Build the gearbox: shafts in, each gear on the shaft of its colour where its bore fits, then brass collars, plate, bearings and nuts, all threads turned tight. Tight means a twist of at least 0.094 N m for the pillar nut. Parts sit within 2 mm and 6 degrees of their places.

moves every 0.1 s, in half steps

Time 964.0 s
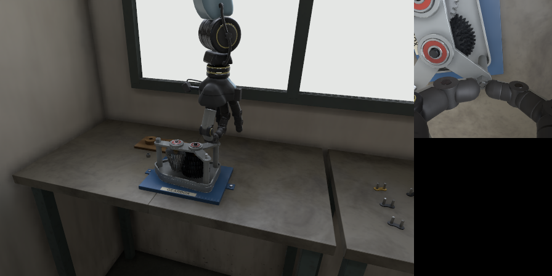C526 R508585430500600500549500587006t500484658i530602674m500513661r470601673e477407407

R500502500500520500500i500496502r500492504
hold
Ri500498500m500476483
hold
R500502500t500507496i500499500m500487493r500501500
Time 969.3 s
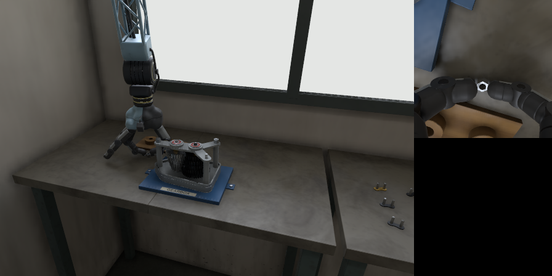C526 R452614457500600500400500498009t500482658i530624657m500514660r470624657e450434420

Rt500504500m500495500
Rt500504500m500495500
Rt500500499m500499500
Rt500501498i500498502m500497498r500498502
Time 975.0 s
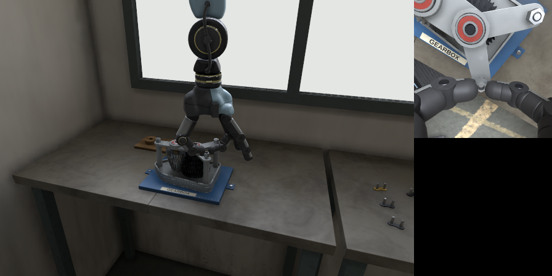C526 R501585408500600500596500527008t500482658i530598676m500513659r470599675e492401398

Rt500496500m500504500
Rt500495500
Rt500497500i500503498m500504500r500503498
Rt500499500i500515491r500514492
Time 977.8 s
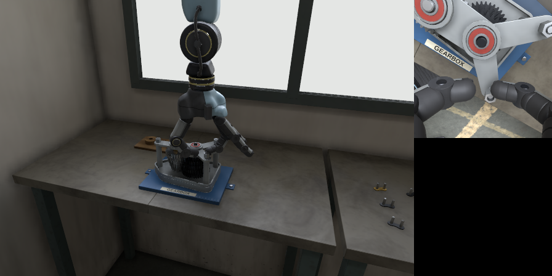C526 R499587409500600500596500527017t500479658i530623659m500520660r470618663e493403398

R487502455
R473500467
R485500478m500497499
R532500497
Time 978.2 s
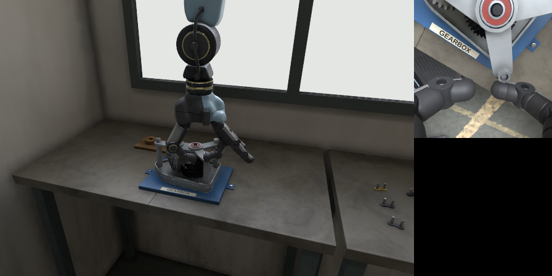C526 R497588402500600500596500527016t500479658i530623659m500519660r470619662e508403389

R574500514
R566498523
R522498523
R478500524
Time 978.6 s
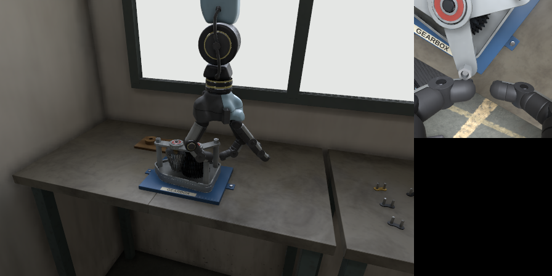C526 R507588405499600500596501527016t500479658i530623659m500518660r470619662e498403396

R460500531
R478500542
R512500543t500502499
R528500534t500503499
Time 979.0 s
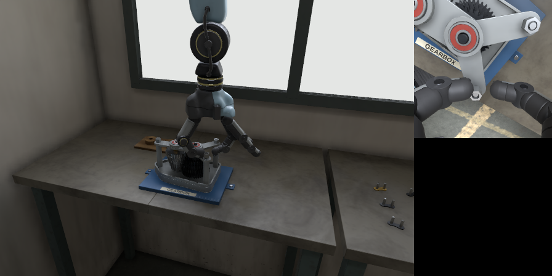C526 R502588410499600500596500527018t500477659i530623659m500518660r470619662e487404402

R521498525
R473500503t500504498
R426502483
R432500476t500501500
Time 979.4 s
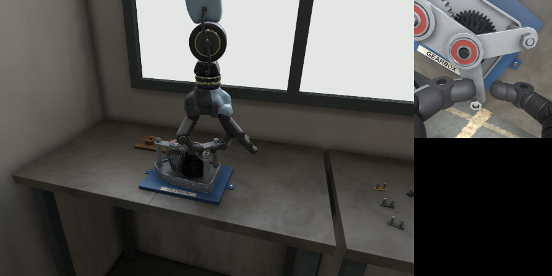C526 R498588413500600500596500527015t500480657i530623659m500518660r470619662e484404404

R475498480t500499500
R520498478t500499501
R540500468
R525500458m500501500
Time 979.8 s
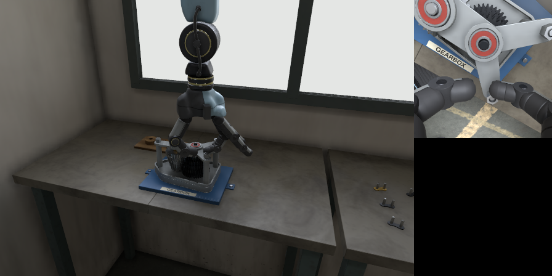C526 R498588410500600500596500527015t500479658i530623659m500518660r470619662e493403399

R495500449m500501500
R474500463r500503497
R482500475m500497499r500506495
R530500497m500497499r500503497
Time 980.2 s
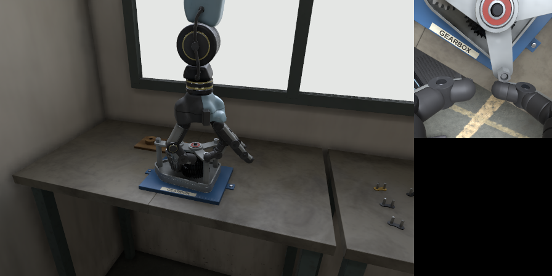C526 R497588402500600500596500527017t500479658i530623659m500520660r470618662e507403390

R574500514m500499500
R568500524r500504497
R525498523
R478498524
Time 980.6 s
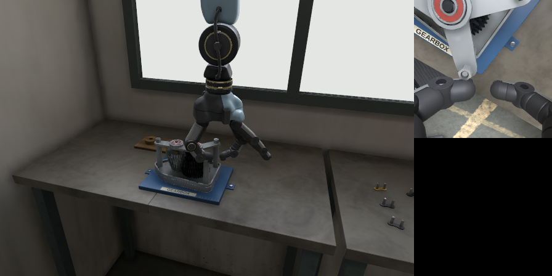C526 R507588405499600500596501527016t500479658i530623659m500519660r470623658e498403396

R460498531
R476500544
R511502545t500502499e417512546
R527502533e430514539
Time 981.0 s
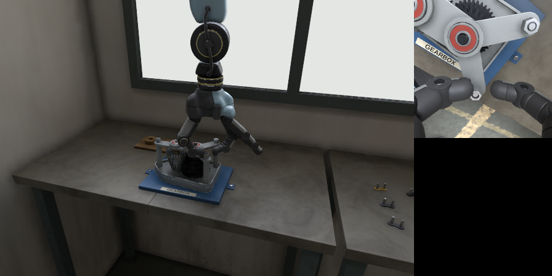C526 R503588412499600500596500527019t500477659i530623659m500519660r470624657e487404402

R521498522t500504498
R473498503
R426502486
R431500478t500501500
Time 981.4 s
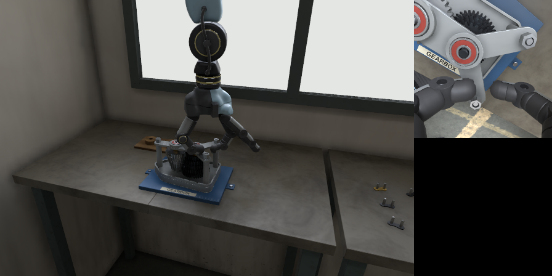C526 R498588413500600500596500527015t500480657i530623659m500519660r470624657e483404404

R476498478t500499501
R523498475
R541502467t500499500
R524502459
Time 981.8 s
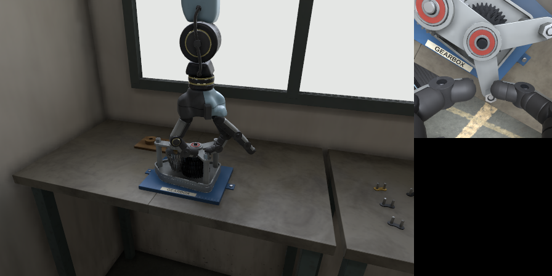C526 R499587409500600500596500527017t500480658i530623659m500520661r470624657e493403399

R490500455
R474498466m500498499
R482500475m500496498
R518502495
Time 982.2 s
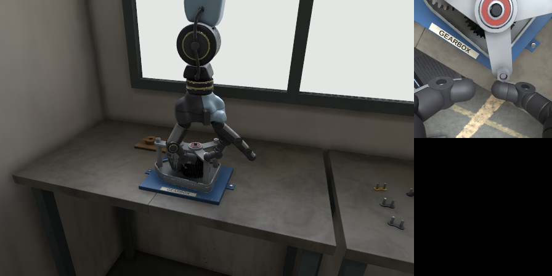C526 R497587402500600500596500527017t500479658i530623659m500520661r470624657e507403389

R560500514m500499499
R561498528
R516498530m500501500
R480500522
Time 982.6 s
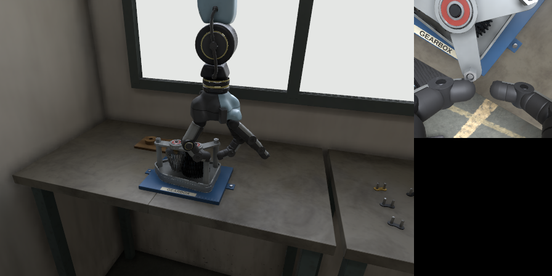C526 R506588405499600500596501527016t500479658i530623659m500518659r470624657e497403396

R477498522
R487500523
R491500510
R494500497t500502500
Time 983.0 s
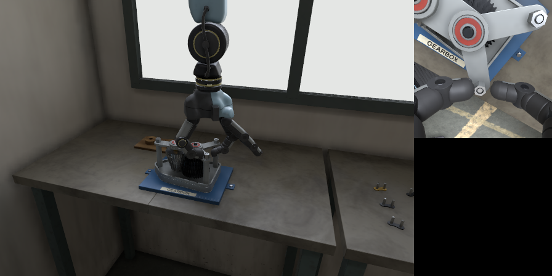C526 R501588409500600500596500527017t500478658i530623659m500519660r470624657e492403399

hold
Rt500501500
hold
hold
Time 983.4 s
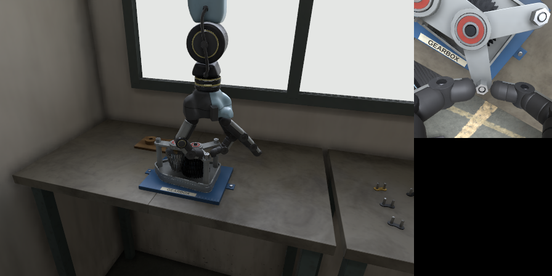C526 R501587408500600500596500527016t500479658i530623659m500519660r470624657e493403398

hold
hold
R500500494
R498500487
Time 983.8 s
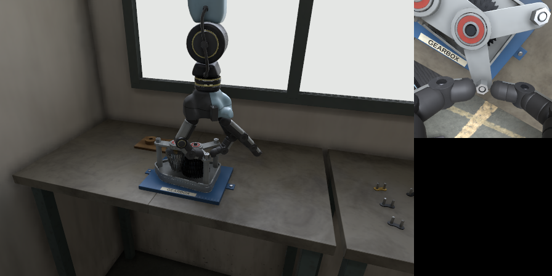C526 R501588408500600500596500527016t500479658i530623659m500519660r470624657e494403398

R486500477
R472500472
R472500472
R486500477m500497500
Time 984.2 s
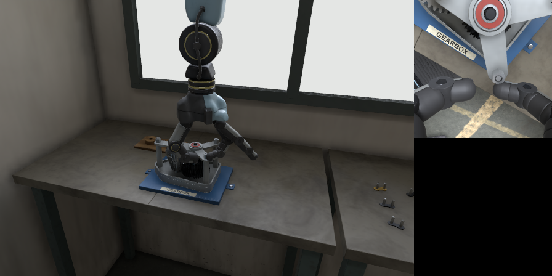C526 R497588402500600500596500526018t500479658i530623659m500521660r470624657e505403391

R535500497m500496500
R574502516m500499500
R563500526
R521498522
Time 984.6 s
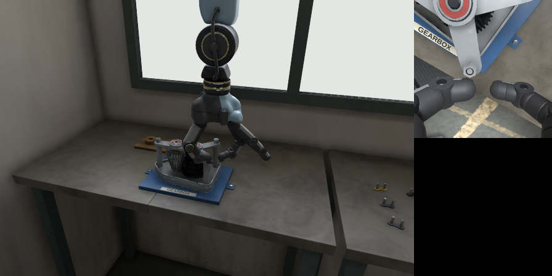C526 R507588404499600500596501527015t500479658i530623659m500518660r470624657e500403394

R477498522
R462498533
R478500545t500499500
R508500553
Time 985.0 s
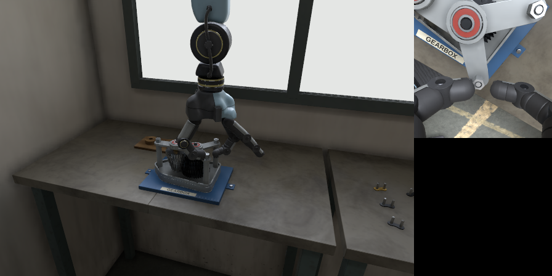C526 R503587407499600500596501527017t500478658i530623659m500519660r470624657e491403400

R527502538
R519500523t500504498
R467500500t500504499
R423502484t500502500
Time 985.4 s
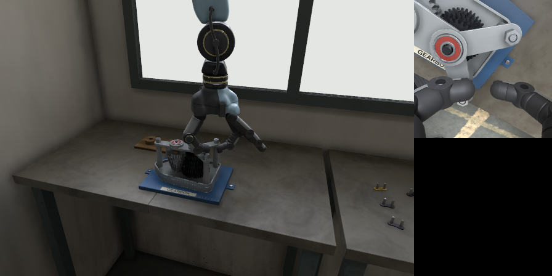C526 R505587414500600500596500527017t500478658i530623659m500519660r470624657e482405405

R434500478
R481498480
R524498476t500499500
R540500466
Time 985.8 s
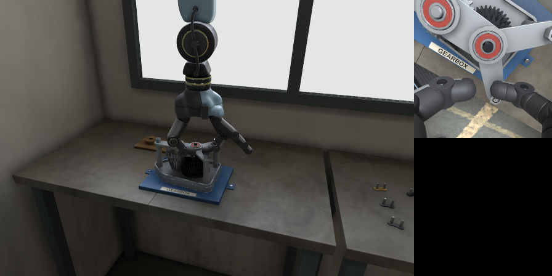C526 R497587410500600500596500527015t500480658i530623659m500519660r470624657e491403400

R521502457
R489502450
R474500466e574506452
R484500480m500497499e551504465
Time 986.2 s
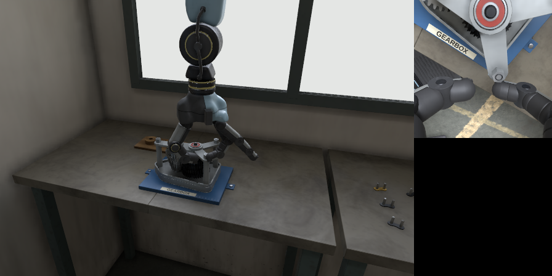C526 R497588402500600500596500527018t500479658i530623659m500520661r470624657e506403391

R523500499e501498499
R559500513e451494533
R561498526e424496550
R517498526
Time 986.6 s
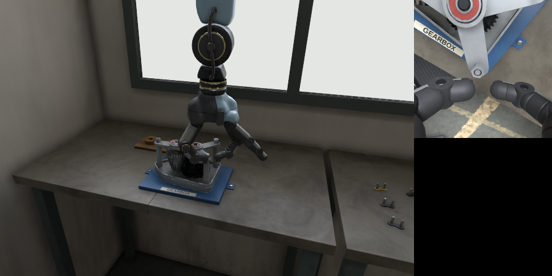C526 R505588404499600500596501527016t500479658i530623659m500518660r470624657e500403394

R483498522
R477500522t500501500
R487500523
R489500512
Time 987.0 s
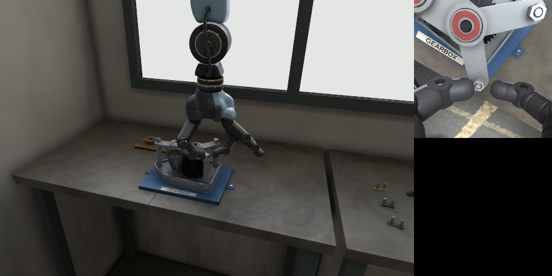C526 R502588408499600500596500527017t500478658i530623659m500518660r470624657e493403399

R494500497
Rt500502499
Rt500501500
hold
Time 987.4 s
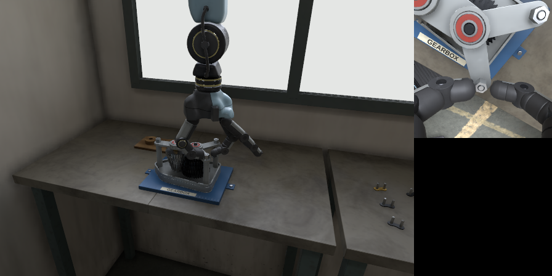C526 R501588408500600500596500527016t500479658i530623659m500518660r470624657e493403398

hold
hold
hold
R500500494
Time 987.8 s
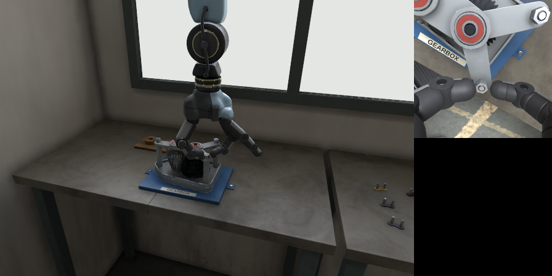C526 R501588408500600500596500527015t500480658i530623659m500518660r470624657e493403398

R497500489
R485500478
R472500472e577504451
R470500470e578506450
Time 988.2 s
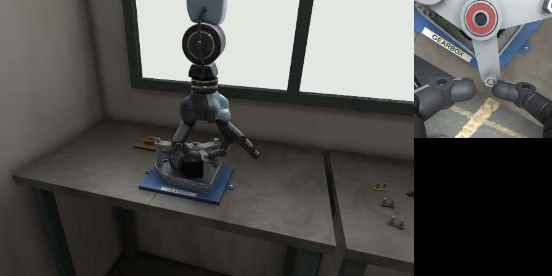C526 R499588404500600500596500527018t500480658i530623659m500521661r470624657e503403393

R482500475e555506464
R514500494m500497499e510500492
R544502511m500499500e467494521
R560500523
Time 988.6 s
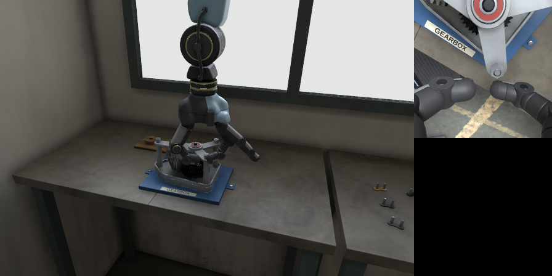C526 R499588402500600500596500527015t500480658i530623659m500518660r470624657e507404390

R541498524
R500498521
R475498518
R478500524t500499500
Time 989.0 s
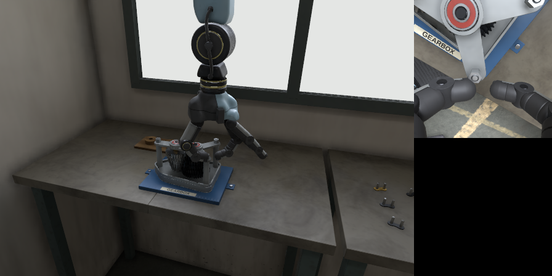C526 R503588405500600500596500527016t500479658i530623659m500518660r470624657e496403397

R487500523
R489500509t500501499
R494498497
hold
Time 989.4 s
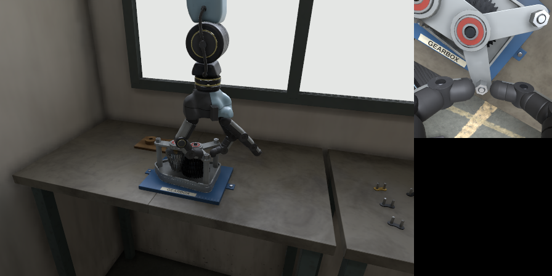C526 R501587408500600500596500527016t500478658i530623659m500518660r470624657e492403399

hold
R497502500
hold
hold
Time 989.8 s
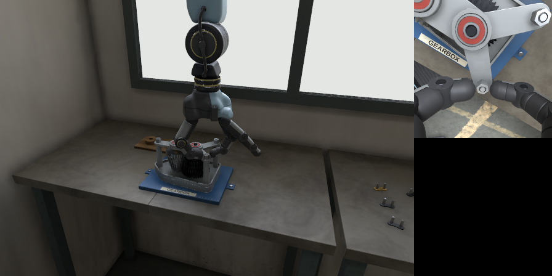C526 R501588408500600500596500527016t500479658i530623659m500518660r470624657e493403399

hold
hold
R500492500
R500486500500496500500
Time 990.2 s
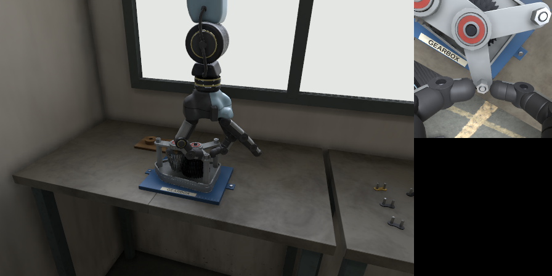C526 R501587408500600500596500527016t500479658i530623659m500518660r470624657e492403399

R500488500500474500500
R499496499500454500500
R500500500500464500500
R501500499500484500500
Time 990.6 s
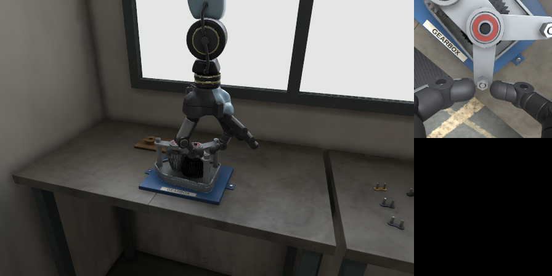C526 R501586408500600500588500547016t500479658i530623659m500518660r470624657e492401398

R500500500
Rt500502500m500498500
Rt500505500m500495500
Rm500495500
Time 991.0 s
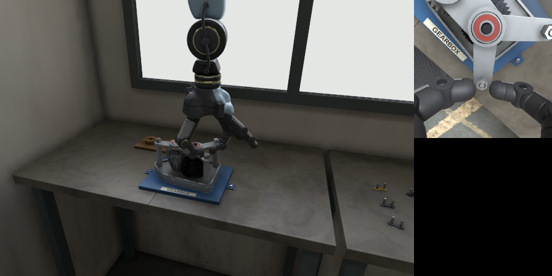C526 R501586408500600500588500548014t500480658i530623659m500517660r470624657e492401398

Rt500505500m500495500
Rt500504500m500495500
Rt500504500m500495500
Rt500501498m500496497
Rt500506495i500498501m500488492r500495505
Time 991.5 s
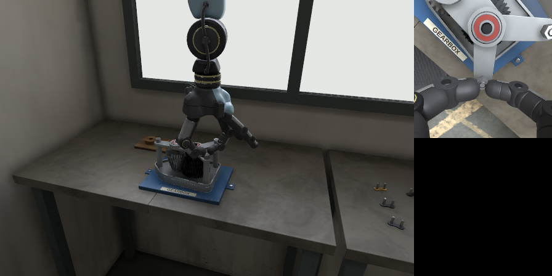C526 R501586408500600500588500548005t500484659i530623659m500513661r470624657e492401398

Rt500511492i500495504m500480486r500493506
Rt500513492i500492507m500478485r500493506
R500498500500506500500t500514492i500493505m500477485r500492506
R500498500500532500500i500495504r500492506
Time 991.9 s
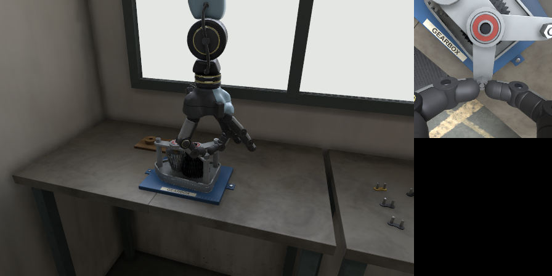C526 R501586408500600500589500545005t500484658i530612667m500512661r470616664e492401399

R500500500500560500500t500514491i500495503r500492506e482500511
R499500499500576500500i500494504r500492505
R499500499500578500500r500492505
R499500499499578499500i500494503r500492505e460504520
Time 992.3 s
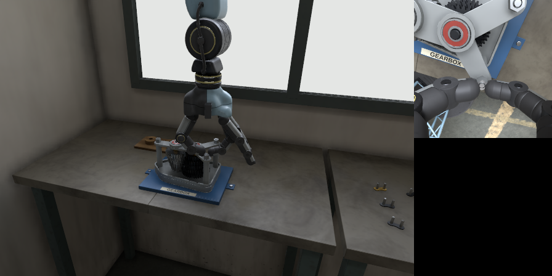C526 R501586408499600500600501494005t500484658i530607671m500512661r470606671e488402401

R499500499499574499500r500492504e457504520
R500500500500548497500e471504514
Ri500495503m500476484r500496502
R500500500500502500500i500494503r500495502
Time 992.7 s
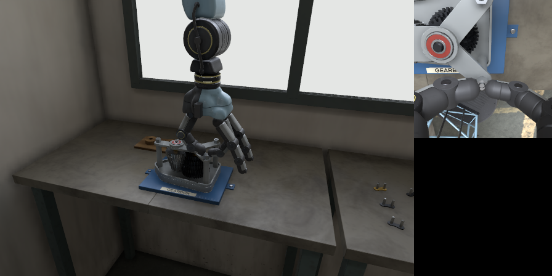C526 R501586408500600500594500467005t500484658i530602673m500512661r470599674e482402403

hold
hold
Ri500497501r500498501
R500500500500512500500
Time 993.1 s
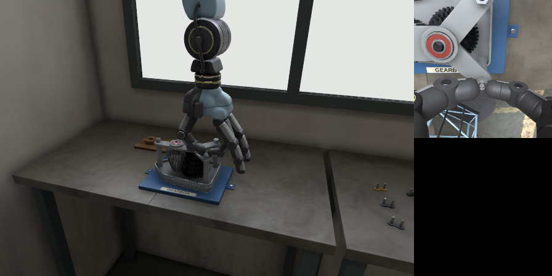C526 R501586408500600500594500467005t500484658i530596676m500512661r470595676e481402404

R500500500500534500500
R500500500500552500500
R500500500500560500500
R500500500500548500500
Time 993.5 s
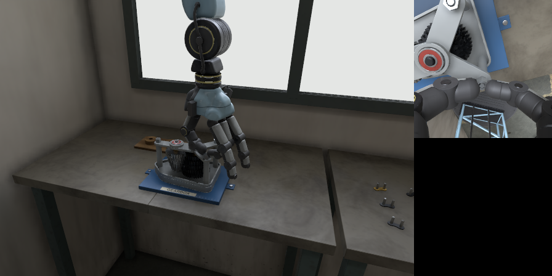C526 R501586408500600500577500436006t500484659i530595676m500513661r470595676e479403405

R499500499500526500500
R499500499
hold
hold
Rt500508496m500487493
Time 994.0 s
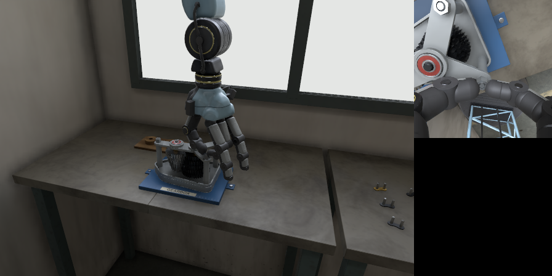C526 R501586408500600500573500432006t500484659i530595676m500513661r470595676e479403405

Rt500499500m500499500
R499498499m500501500
Rt500499500
Rt500498500m500502500
